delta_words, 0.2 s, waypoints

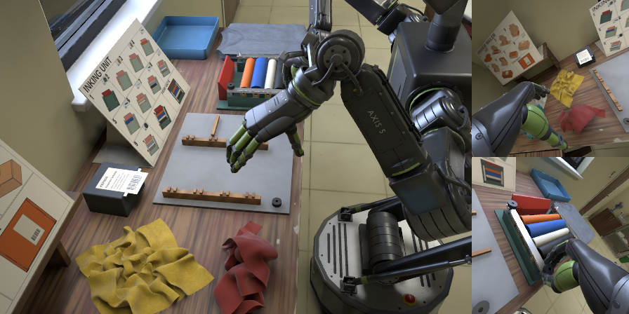R 146 737 1129, -1 100 0, -40 0 92, 17, tips 15 31 124, 24 62 125, 6 63 125, -10 41 57, -22 41 52. L 31 500 552, -1 100 0, 99 1 10, 96, tips 15 12 123, 21 -106 124, 4 -106 125, -13 -107 122, -28 -104 102. Base. Camera 829, -3 67 74, 100 5 0

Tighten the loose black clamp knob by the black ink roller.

R away 1 cw 16 close 15t500514496i499494498m499492497r500502499l500501499 L right 0 B500500500
